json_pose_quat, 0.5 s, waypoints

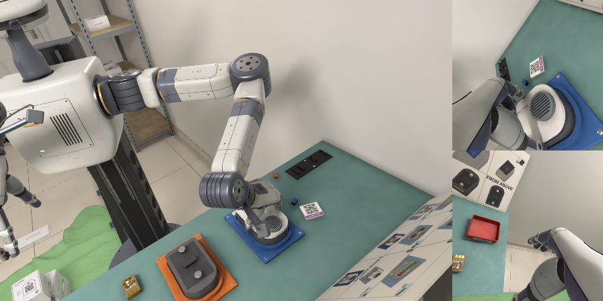R 450 36 267, 0 0 -100, 100 0 0, 96, tips 15 -12 123, 21 106 124, 4 106 125, -13 107 122, -28 104 102. L 384 498 52, -22 -9 -97, 42 -91 -1, 56, tips 15 1 125, 15 -96 127, 7 -44 63, -10 -43 56, -22 -42 51. Base. Camera 864 425 631, -81 2 -59, 15 97 -17
{"right": {"position": [0.450, 0.036, 0.267], "rotation": [0.000, -0.707, -0.707, 0.000], "gripper": 0.096, "thumb": [0.015, -0.012, 0.123], "index": [0.021, 0.106, 0.124], "middle": [0.004, 0.106, 0.125], "ring": [-0.013, 0.107, 0.122], "little": [-0.028, 0.104, 0.102]}, "left": {"position": [0.384, 0.498, 0.052], "rotation": [0.022, 0.969, 0.213, -0.120], "gripper": 0.056, "thumb": [0.015, 0.001, 0.125], "index": [0.015, -0.096, 0.127], "middle": [0.007, -0.044, 0.063], "ring": [-0.010, -0.043, 0.056], "little": [-0.022, -0.042, 0.051]}, "base": [0.000, 0.000, 0.000]}

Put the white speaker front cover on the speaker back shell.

{"left": {"position": [0.384, 0.497, 0.048], "gripper": 0.059, "thumb": [0.015, 0.005, 0.125], "index": [0.015, -0.098, 0.127], "middle": [0.007, -0.045, 0.063], "little": [-0.021, -0.042, 0.051]}}
